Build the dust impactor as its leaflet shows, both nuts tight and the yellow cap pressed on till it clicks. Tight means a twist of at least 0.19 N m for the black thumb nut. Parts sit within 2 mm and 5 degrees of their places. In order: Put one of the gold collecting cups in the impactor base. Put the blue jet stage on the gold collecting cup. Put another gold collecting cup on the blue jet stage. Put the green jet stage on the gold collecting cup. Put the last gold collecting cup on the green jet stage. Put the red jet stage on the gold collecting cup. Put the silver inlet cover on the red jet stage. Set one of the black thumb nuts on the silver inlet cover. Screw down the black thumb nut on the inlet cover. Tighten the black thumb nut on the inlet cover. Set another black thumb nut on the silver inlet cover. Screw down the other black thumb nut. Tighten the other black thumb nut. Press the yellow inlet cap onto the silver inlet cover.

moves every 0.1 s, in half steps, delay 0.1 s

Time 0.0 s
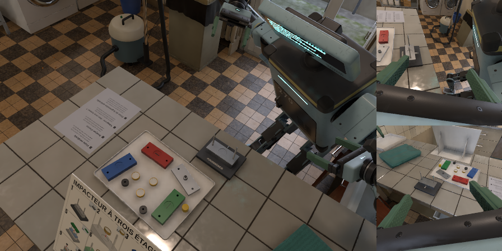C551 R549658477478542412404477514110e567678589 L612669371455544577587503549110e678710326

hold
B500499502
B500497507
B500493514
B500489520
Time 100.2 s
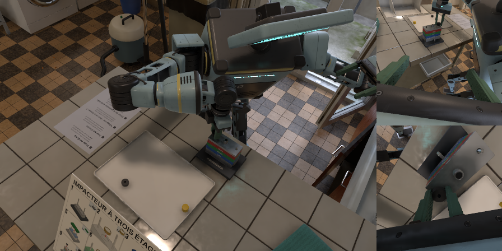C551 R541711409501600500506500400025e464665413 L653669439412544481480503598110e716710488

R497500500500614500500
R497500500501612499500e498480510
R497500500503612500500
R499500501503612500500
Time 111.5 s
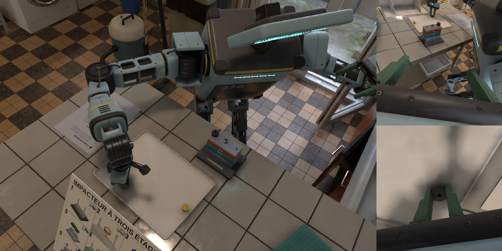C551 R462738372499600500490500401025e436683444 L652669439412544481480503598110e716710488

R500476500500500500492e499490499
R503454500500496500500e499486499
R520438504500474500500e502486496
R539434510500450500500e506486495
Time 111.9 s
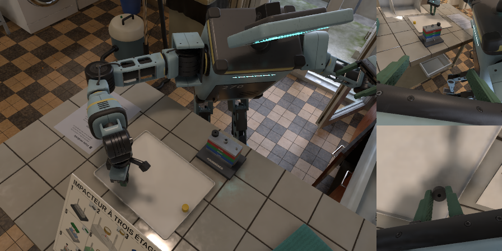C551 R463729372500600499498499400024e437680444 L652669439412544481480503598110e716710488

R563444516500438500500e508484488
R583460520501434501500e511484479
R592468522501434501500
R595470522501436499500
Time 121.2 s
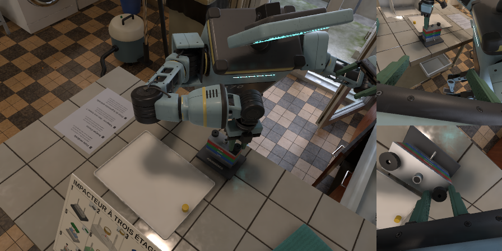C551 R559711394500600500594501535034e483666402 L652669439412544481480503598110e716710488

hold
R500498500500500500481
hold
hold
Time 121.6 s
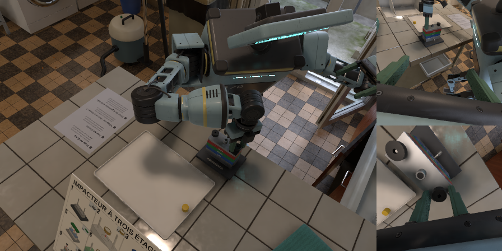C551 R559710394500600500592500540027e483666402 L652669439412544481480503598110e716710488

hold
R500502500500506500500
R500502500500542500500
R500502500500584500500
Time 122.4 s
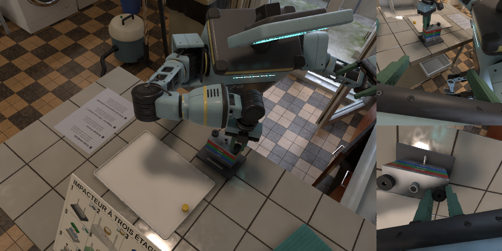C551 R559710394499600499591500459025e483662403 L652669439412544481480503598110e716710488

R500502500500612497500e495484507
R500502500499610499500
R500502500499612499500
R500502500499612499500e497478508
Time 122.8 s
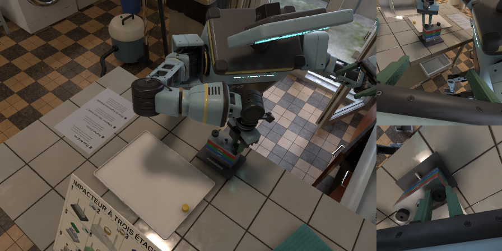C551 R559710394500600500531500405025e483659404 L652669439412544481480503598110e716710488

R499502501499612499500
R499502501499610499500
R499502501500610500500e501476510
R499502501500612500500
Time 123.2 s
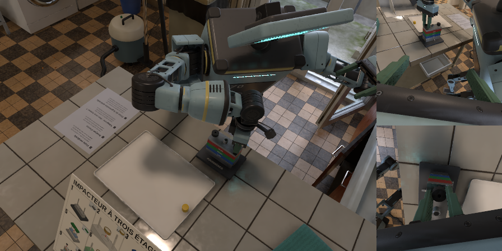C551 R559710394500600500450500413025e483654406 L653669439412544481480503598110e716710488

R499502501500612500500
R499502501500612500500
R499502501499610499500e502476511
R499502501499610499500
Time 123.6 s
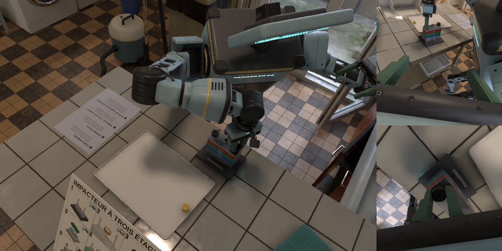C551 R559710394500600500402499479025e483649408 L653669439412544481480503598110e716710488

R499502501501612499500
R499502501501612499500e505474512
R499502501500610500500
R499502501500606500500
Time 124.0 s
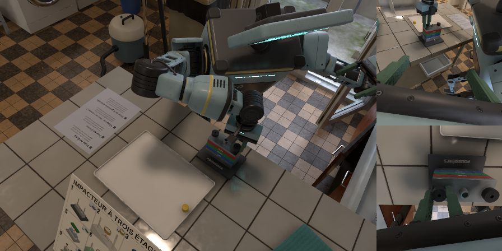C551 R559710394500600500419500559025e485643411 L653668439412544481480503598110e716710488

R500502500500570500500
hold
R500502500499504499500
hold
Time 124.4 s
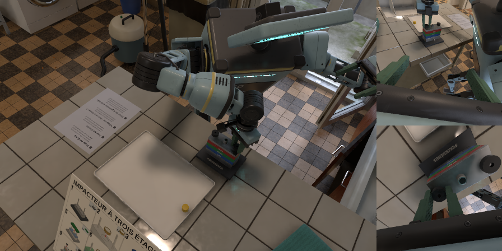C551 R559710394500600500449500586025e485642412 L652669439412544481480503598110e716710488

hold
R499502501500498500510
R500502500500498500509
R500500500
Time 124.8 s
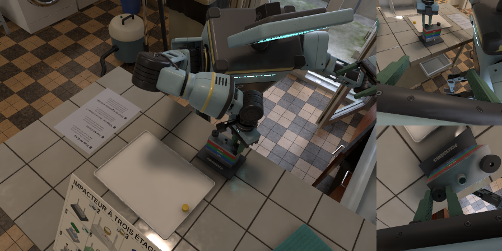C551 R559711394500600500449500586035e485642412 L652669439412544481480503598110e716710488

hold
R500498500500494500500
R500500500500458500500e494526487
R500500500500416500500
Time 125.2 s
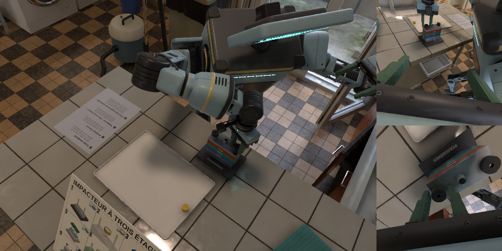C551 R559710394500600500445500583034e484644411 L652669439412544481480503598110e716710488

R500502500500394500500
R500500500499390501500
R500500500499388501500
R500500500500388500500e498522491
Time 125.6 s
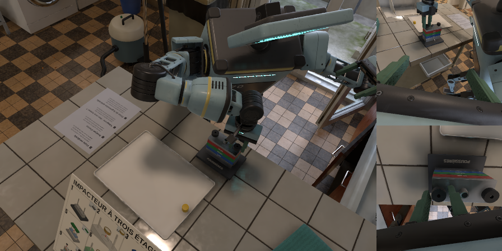C551 R559711394500600499402500520034e483651408 L652669439412544481480503598110e716710488

R500500500501388501500
R500500500500390500500
R501500499500390500500e499518493
R499500499499388501500
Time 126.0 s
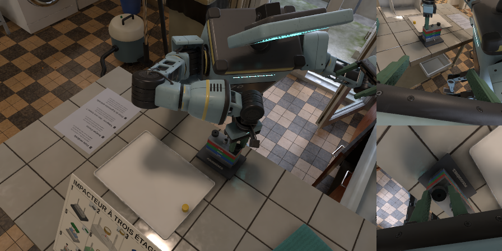C551 R559711394500600500419500441034e483655406 L652669439412544481480503598110e716710488

R500500500499390501500
R500500500501394501500e500508497
R500500500501394501500
R500500500500390500500e497510497
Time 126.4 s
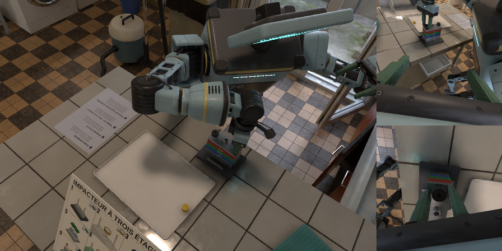C551 R559711394500600500487500401034e483658405 L652669439412544481480503598110e716710488

R500502500500388500500
R500500500500390500500
R500502500500390503500
R500500500499388501500e506514495
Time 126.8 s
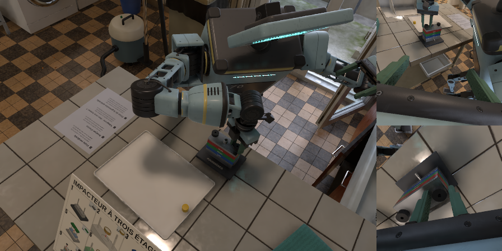C551 R559711394500600500565500424034e483663403 L652669439412544481480503598110e716710488

R500500500500388500500
R500500500501388501500
R500500500500388503500e502512496
R500500500500392500500
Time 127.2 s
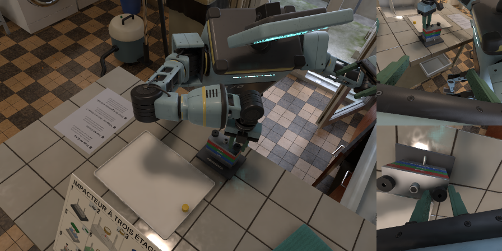C551 R559711394500600500600500497034e483666402 L652669439412544481480503598110e716710488

R500498500500426500500
hold
hold
R500502500500500500482
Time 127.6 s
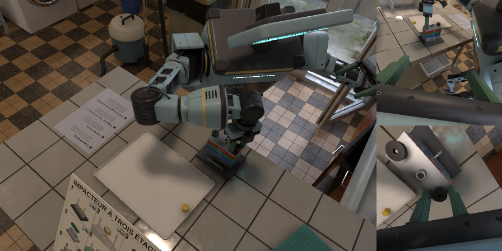C551 R559710394500600499592500539034e483667402 L652669439412544481480503598110e716710488

hold
R500500500
hold
R500500500500502500500
R500500500500538500500
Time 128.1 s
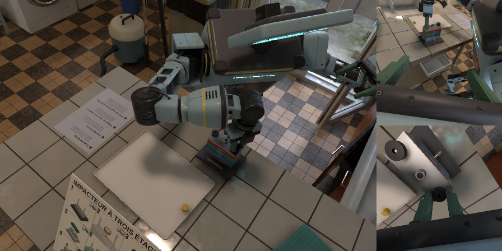C551 R559711394500600499592500539025e483667402 L652669439412544481480503598110e716710488

R500500500500582500500e498484504
R500500500500606500500
R499500499500610500500
R499500499500612500500e497482506
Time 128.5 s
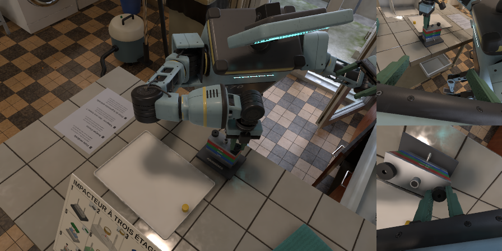C551 R559711394500600499598500480025e483664403 L652669439412544481480503598110e716710488

R499500499500612497500
R500500500500610497500
R500500500499612499500e498480507
R500500500499612499500
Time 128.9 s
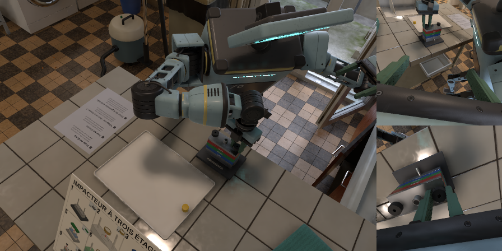C551 R559711394500600500551500414025e483660404 L652669439412544481480503598110e716710488

R497500500499612499500
R497500500499610499500e498476510
R499500501499612499500
R499500501500612500500
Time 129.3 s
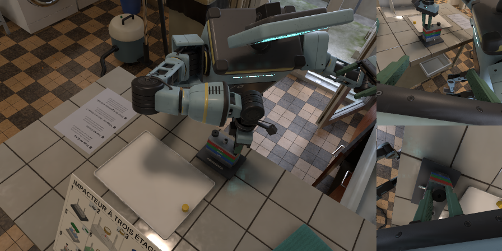C551 R559711394500600500471500404025e483656406 L653669439412544481480503598110e716710488

R499500501500610500500
R499500501500610500500e501476510
R499500501500612500500
R499500501500612500500
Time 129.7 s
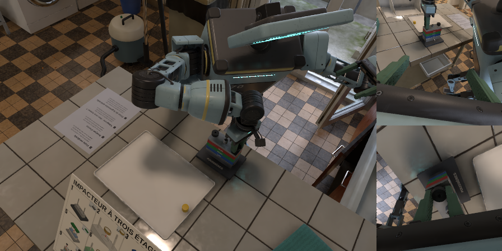C551 R559711394500600500410500457025e483652407 L653669439412544481480503598110e716710488

R499500501499612499500e502474511
R499500501499612499500
R499500501501610499500
R499500501501610499500e506474513
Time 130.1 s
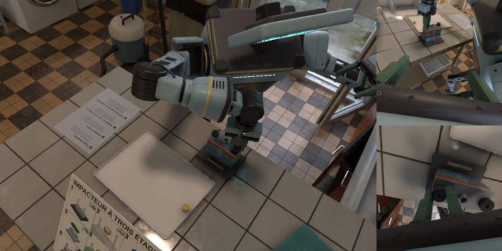C551 R559711394500600499408500539025e484647409 L653669439412544481480503598110e716710488

R499500501499608499500
R500500500499574499500
R500500500500530500500
hold
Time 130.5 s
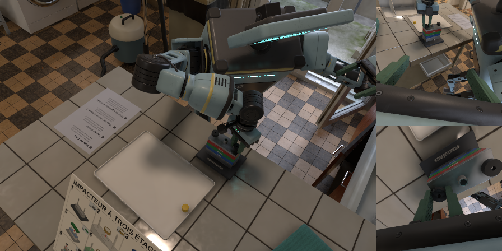C551 R559711394500600499449500586025e485643411 L653669439412544481480503598110e716710488

hold
R499500501500500500510
R499500501500500500509
hold
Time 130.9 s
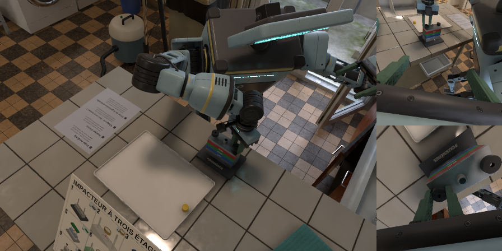C551 R559711394500600500450500586033e485643411 L653669439412544481480503598110e716710488

hold
R501500499500496500500
R501500499500462500500
R500500500500418500500
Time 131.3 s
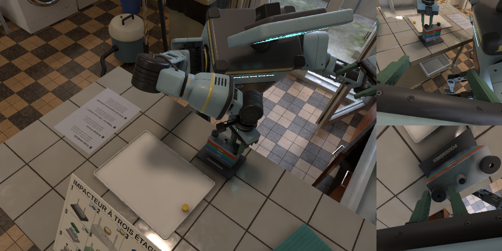C551 R559711394500600499446500584034e485644411 L652669439412544481480503598110e716710488

R500500500500396500500e493522490
R500502500500390500500
R500500500500388503500
R500500500500388503500e496522490
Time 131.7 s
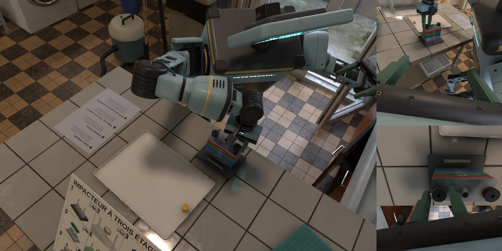C551 R559711394500600500403500523034e483649408 L652669439412544481480503598110e716710488

R500500500500388500500
R500500500500388500500
R500500500500390500500e498522491
R500500500501390501500
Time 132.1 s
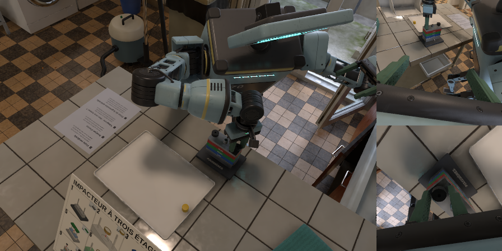C551 R559711394500600499418500443034e483654406 L652669439412544481480503598110e716710488

R500500500501388501500e499518493
R500500500500388500500
R500500500500388500500
R500502500499390501500e500516494
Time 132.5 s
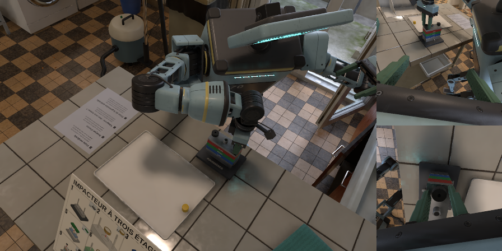C551 R559711394500600500487500401034e483659405 L652669439412544481480503598110e716710488

R500500500499388501500
R500500500501390501500
R500500500501390501500e500516494
R500500500500390500500
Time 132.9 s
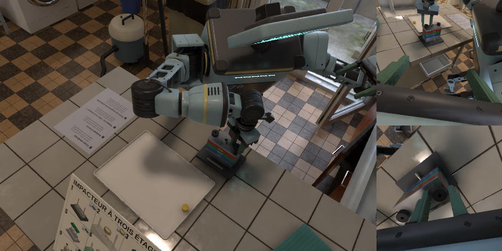C551 R559711394500600500565500424034e483662403 L652669439412544481480503598110e716710488

R500500500500388500500
R500502500501388501500e503516494
R500500500500390503500
R500500500499392501500
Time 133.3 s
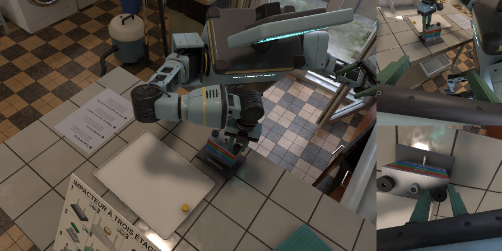C551 R559711394500600500600500497034e483666402 L652669439412544481480503598110e716710488

R500500500500424500500
hold
hold
R500500500500500500482
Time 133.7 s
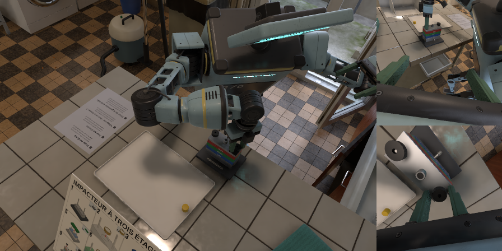C551 R559711394500600500592500540034e483668402 L652669439412544481480503598110e716710488

hold
hold
hold
hold
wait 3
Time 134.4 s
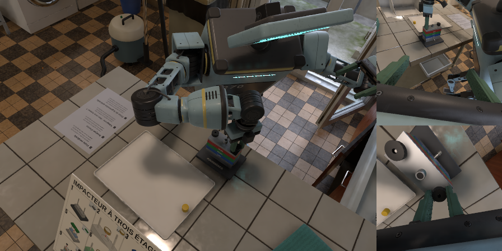C551 R559711394500600500592500540025e483668402 L653669439412544481480503598110e716710488

R500500500500504500500
R500500500500538500500e500488503
R500500500500580500500
R499500499500604500500
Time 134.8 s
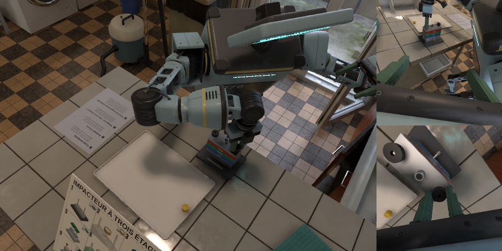C551 R559711394500600500598500521025e483666402 L652669439412544481480503598110e716710488

R499500499500610500500e497482506
R499500499499612499500
R499500499499612499500
R499500499499612499500e498480507
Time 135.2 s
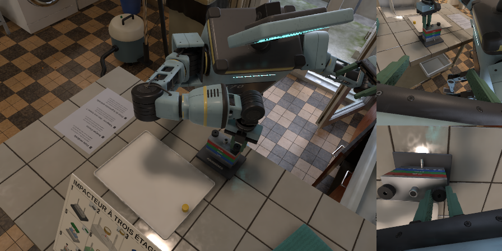C551 R559711394500600499582500442025e483663403 L653669439412544481480503598110e716710488

R499500499499612499500
R499500499499612499500
R499500499499610499500e498482507
R499500501499612499500
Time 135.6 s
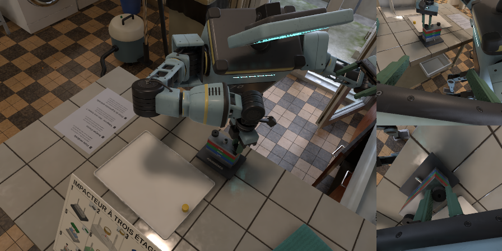C551 R559711394499600500512500401025e483659404 L653669439412544481480503598110e716710488

R499500501499612499500e498476510
R499500501499612499500
R499502501499612499500
R499502501500612500500e501476510
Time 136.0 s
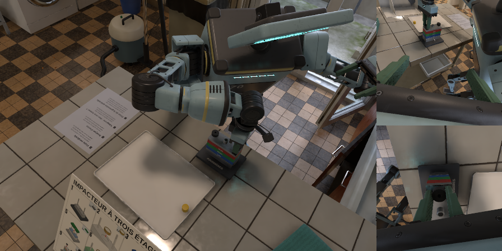C551 R559711394500600500434500425025e483655406 L653669439412544481480503598110e716710488

R499502501500610500500
R499502501500610500500
R499502501500610500500
R499502501500612500500e507474510
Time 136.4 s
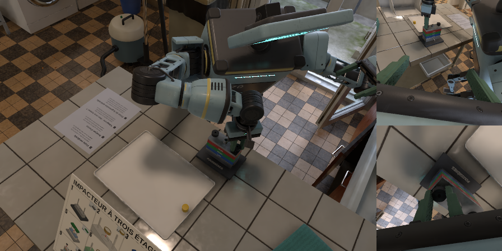C551 R559711394500600499400500498024e483650408 L653669439412544481480503598110e716710488

R499502501501612499500
R499502501500612497500
R499502501499608499500e505472514
R500500500500574500500
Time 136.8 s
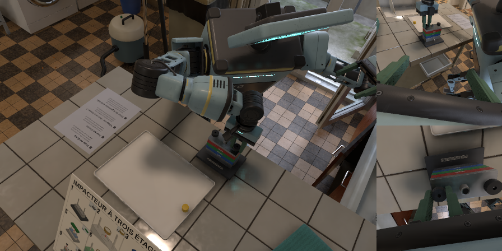C551 R559711394500600499431501572024e484644411 L653669439412544481480503598110e716710488

R500500500500530500500
hold
hold
R500500500500500500510
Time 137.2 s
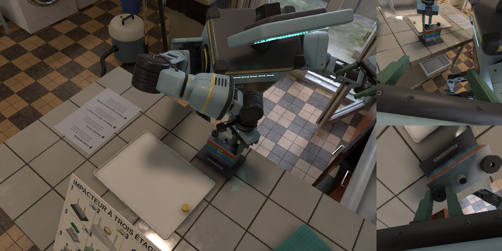C551 R559711394500600499450500586024e485643411 L652669439412544481480503598110e716710488

hold
hold
hold
R500500500500496500500
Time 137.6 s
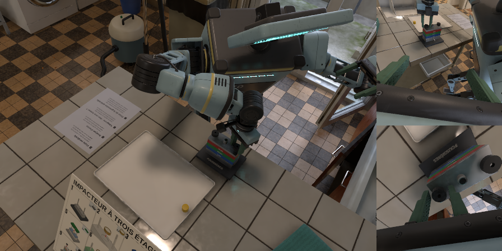C551 R559711394500600499450500586034e485643411 L652669439412544481480503598110e716710488

R500500500500462500500
R500500500500418500500
R499502501501394501500
R500502500501390501500e496520490
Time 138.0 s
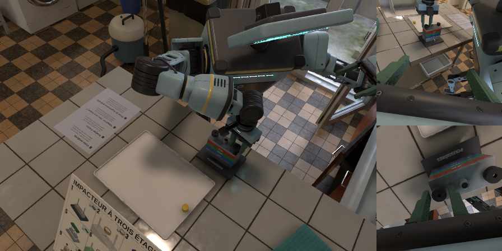C551 R559711394500600499420500559034e484647409 L652669439412544481480503598110e716710488

R500500500500390500500
R500498500499388501500
R500500500499388501500
R500500500500390500500e496520493
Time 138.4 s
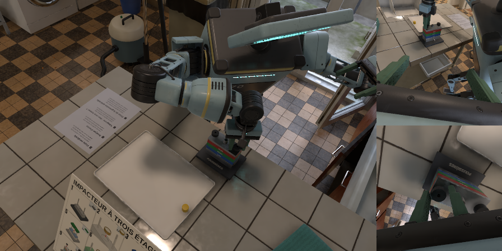C551 R559711394500600499402499480034e483652407 L652669439412544481480503598110e716710488

R500502500501390501500
R500500500501388501500
R500500500500388500500e499520493
R499500499500390500500
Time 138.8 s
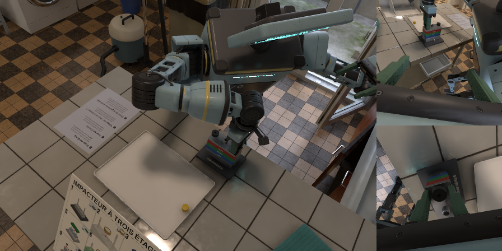C551 R559711394500600500448500414034e483657405 L652669439412544481480503598110e716710488

R500500500500390500500
R500500500500388500500e502520493
R500500500499388501500
R500500500500388503500e503512494
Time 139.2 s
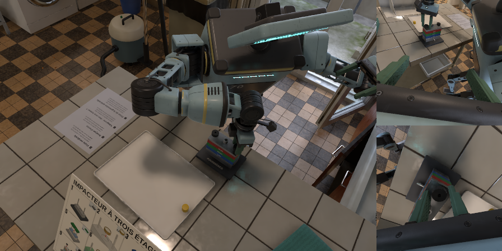C551 R559711394500600499529499404034e483661404 L652669439412544481480503598110e716710488

R500500500501390501500
R500502500500390500500
R500502500500390500500e502514496
R500500500500388503500
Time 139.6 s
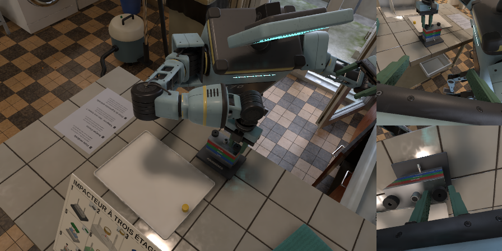C551 R559711394500600499590500457034e483664403 L652669439412544481480503598110e716710488

R500498500500388503500
R500500500500392500500
R500500500500426500500
hold
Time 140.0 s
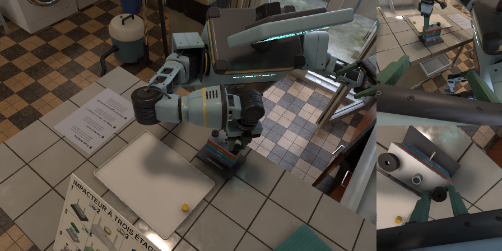C551 R559711394500600499594500534034e483668402 L653669439412544481480503598110e716710488

hold
R500500500500500500481
hold
hold
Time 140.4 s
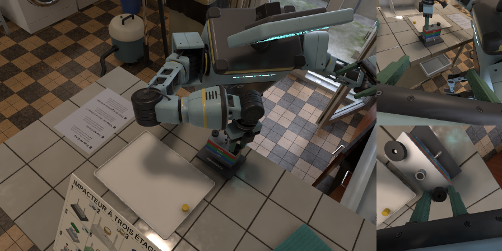C551 R559711394500600499592500540025e483668402 L653669439412544481480503598110e716710488

hold
R499500499500504500500
R499500499500538500500e500490503
R499500499500582500500
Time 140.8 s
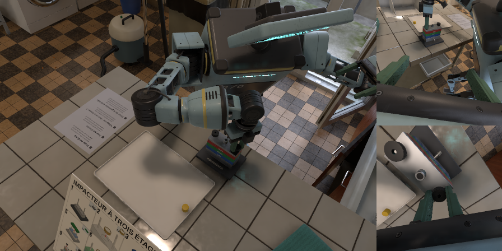C551 R559711394500600499596500529024e483667402 L653669439412544481480503598110e716710488

R499500499500606500500e497480506
R499500499500612500500
R499500499499612499500
R499500499499612499500e495482507
